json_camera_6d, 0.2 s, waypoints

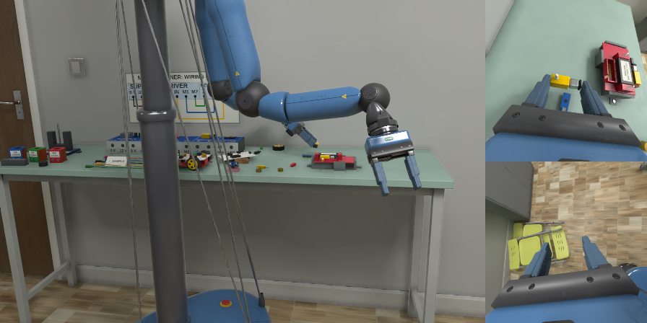R 351 57 1020, 17 93 -34, -98 20 6, 60. L 295 -83 1935, 71 70 -6, -24 16 -96, 59. Base. Camera 1270, -3 -97 -24
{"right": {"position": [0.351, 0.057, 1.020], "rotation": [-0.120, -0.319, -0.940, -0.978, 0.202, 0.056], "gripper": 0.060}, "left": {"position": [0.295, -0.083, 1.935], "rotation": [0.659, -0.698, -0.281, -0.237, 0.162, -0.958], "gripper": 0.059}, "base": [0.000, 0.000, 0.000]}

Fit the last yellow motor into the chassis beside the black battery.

{"right": {"position": [0.350, 0.056, 1.020], "rotation": [-0.120, -0.319, -0.940, -0.978, 0.201, 0.056], "gripper": 0.060}, "left": {"position": [0.303, -0.086, 1.915], "rotation": [0.692, -0.628, -0.356, -0.371, 0.115, -0.922], "gripper": 0.049}, "base": [0.000, 0.000, -0.001]}
